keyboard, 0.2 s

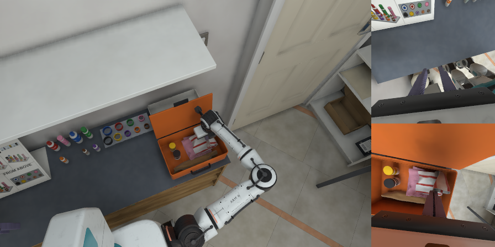R 103 1151 434, 4 100 7, 91 -7 41, 3. L -709 1069 11, 17 98 5, 94 -17 30, 39. Base. Camera 1281, 0 91 40, 100 1 0

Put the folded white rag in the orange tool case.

R> a9 f9 s2 i1 e1 l3 x1
